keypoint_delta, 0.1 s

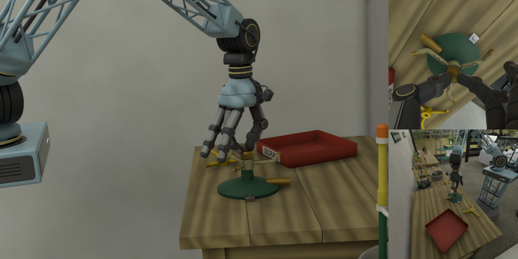R 103 348 1330, 0 100 1, -82 1 -58, 8, tips 0 -15 171, 30 99 174, 0 17 175, -30 106 171. Camera 466, -2 22 98, 100 8 0

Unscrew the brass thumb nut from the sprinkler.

R501507501494500496507500506t500498500i500516490m500490494r500514490
